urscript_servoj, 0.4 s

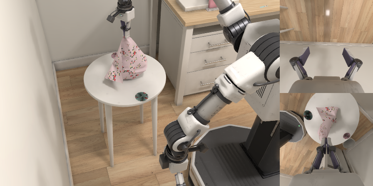R joints 155 32 92 148 63 -35, 527 -456 908, 0 1 -100, 58 -81 -1, 1. L joints 140 0 100 0 -40 0, 563 247 802, 0 0 -100, 0 100 0, 96. Torso joints 461. Camera 813 688 1662, -21 -69 -70, -96 29 0
servoj([2.7024, 0.5569, 1.6115, 2.5806, 1.0934, -0.6022]) # right
rq_move(251) # right
servoj([2.4429, -0.0004, 1.7421, -0.0011, -0.6976, 0.0007]) # left
rq_move(0) # left
set_torso([0.461])

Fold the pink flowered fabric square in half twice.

servoj([2.6730, 0.5462, 1.3910, 2.6353, 1.2582, -0.6378]) # right
rq_move(250) # right
